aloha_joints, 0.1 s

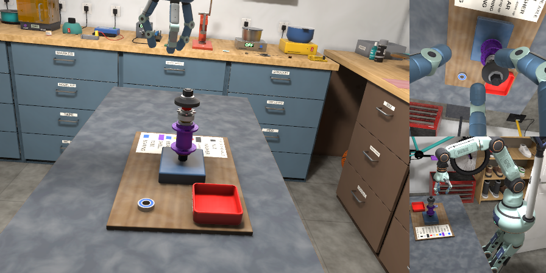R joints -11 24 78 -1 74 25, 532 99 1141, -1 -1 -100, 97 -24 -1, 46, tips 0 -38 147, 24 14 147, -24 14 147. Torso joints 304. Base. Camera 630 -685 1271, 0 92 -40, 99 4 9
[-0.190, 0.419, 1.355, -0.025, 1.284, 0.443, 0.32, 0.000, -0.038, 0.147, 0.024, 0.014, 0.147, -0.024, 0.014, 0.147, 0.304, 0.000, 0.000, 0.000]

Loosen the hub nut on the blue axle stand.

[-0.204, 0.475, 1.271, -0.023, 1.313, 0.665, 0.24, 0.000, -0.025, 0.147, 0.020, 0.012, 0.147, -0.020, 0.012, 0.147, 0.304, 0.000, 0.000, 0.000]
